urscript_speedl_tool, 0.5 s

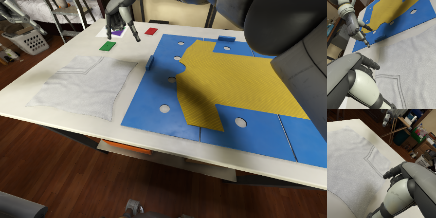R -134 174 396, -2 100 -8, -99 0 14, 61, tips 13 -11 103, 13 89 104, 5 36 63, -8 33 56, -18 33 50. L -373 128 320, -6 100 -3, -94 -7 -34, 61, tips 13 11 103, 13 -89 104, 5 -37 63, -8 -34 55, -18 -33 50. Head 12 57. Camera 1082, 0 84 54, 100 0 0

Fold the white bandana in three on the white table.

speedl(in_tool([0.000, 0.000, 0.000, 0.00, 0.00, 0.00]), a=5) # right
rq_move(64) # right
set_thumb([0.000, 0.000, 0.000]) # right
set_index([0.000, 0.000, 0.000]) # right
set_middle([0.000, 0.000, 0.000]) # right
set_ring([0.000, 0.000, 0.000]) # right
set_little([0.000, 0.000, 0.000]) # right
speedl(in_tool([-0.010, 0.025, 0.016, 0.08, 0.08, -0.08]), a=5) # left
rq_move(63) # left
set_thumb([0.000, 0.000, 0.000]) # left
set_index([0.000, 0.000, 0.000]) # left
set_middle([0.000, 0.000, 0.000]) # left
set_ring([0.000, 0.000, 0.000]) # left
set_little([0.000, 0.000, 0.000]) # left
set_head([0.00, 0.00])
